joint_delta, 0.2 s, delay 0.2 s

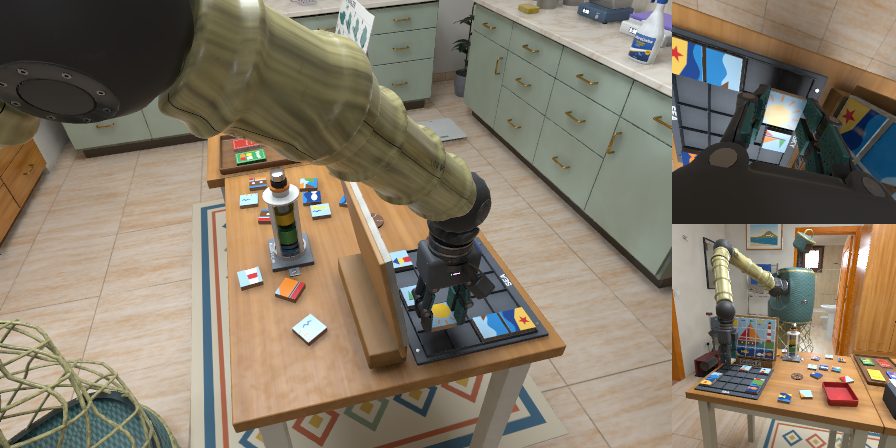R joints 137 53 0 90 -53 -46 -56, 675 -663 68, 0 1 -100, -83 55 0, 45. Torso joints 662. Base. Camera 237 -892 653, 53 57 -63, 70 -71 -6

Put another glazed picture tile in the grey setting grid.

R503513483507488511497485 B500500500
